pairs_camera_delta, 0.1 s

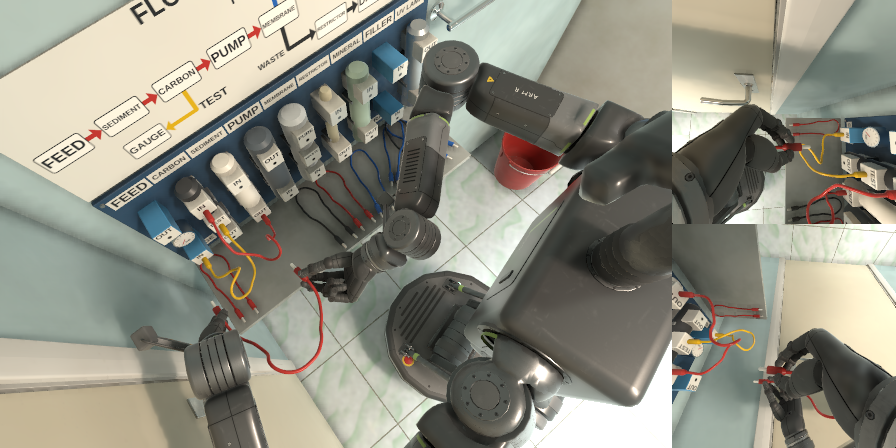R -55 99 687, -99 14 7, 15 62 77, 6, tips 15 35 124, 23 57 125, 6 56 125, -10 43 56, -22 42 51. L -217 180 682, -5 -42 90, 40 -84 -37, 6, tips 14 -35 125, 25 -56 126, 6 -57 125, -10 -43 56, -22 -42 51. Base. Camera 972, -11 -36 -92

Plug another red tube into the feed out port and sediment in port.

R: position x=-23 y=-30 z=+12 rotation rx=+8.1 ry=+0.7 rz=-1.3 grip=-6 thumb thumb_x=+2 thumb_y=+16 thumb_z=-6 index index_x=-1 index_y=-10 index_z=-4 middle middle_x=+0 middle_y=-8 middle_z=-4 ring ring_x=+0 ring_y=+0 ring_z=+0 little little_x=+1 little_y=+0 little_z=+0 | L: position x=-28 y=-31 z=+14 rotation rx=+0.4 ry=+1.5 rz=+1.9 grip=-6 thumb thumb_x=+2 thumb_y=-15 thumb_z=-4 index index_x=-2 index_y=+8 index_z=-3 middle middle_x=-1 middle_y=+6 middle_z=-2 ring ring_x=+0 ring_y=+0 ring_z=+0 little little_x=+1 little_y=+1 little_z=+1 | base forward=+0 left=+0 turn_left=+0.0
